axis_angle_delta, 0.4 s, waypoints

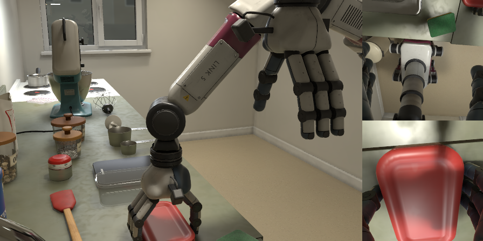R 591 -210 19, 1 1 -100, 100 0 1, 99, tips 0 -59 145, 23 57 147, 0 57 147, -23 57 147. L 459 -33 294, 0 0 -100, 0 -100 0, 126, tips 0 76 145, 23 -74 147, 0 -74 147, -23 -74 147. Camera 773 391 415, -32 -91 -26, -94 33 0

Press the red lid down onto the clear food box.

right position: 0.0 -0.1 0.5; rotation: 0.99 0.01 -0.12 2.2; gripper: 9.3; thumb: 0.0 0.0 0.1; index: 0.0 -0.6 0.0; middle: 0.0 -0.5 0.0; ring: 0.0 -0.5 0.0
